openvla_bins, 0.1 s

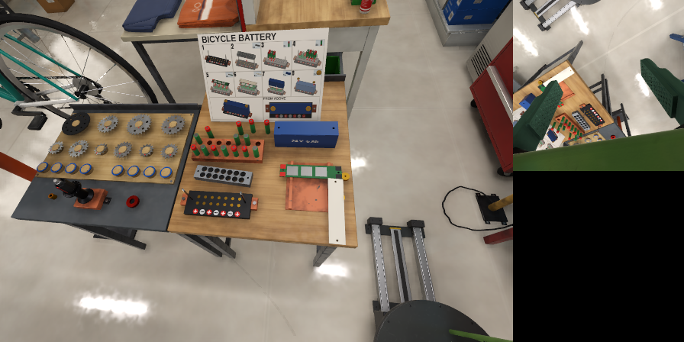R 239 190 140, 12 47 87, -38 84 -39, 104. Camera 727, -12 -47 -88

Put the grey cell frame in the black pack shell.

129 126 129 128 129 130 255
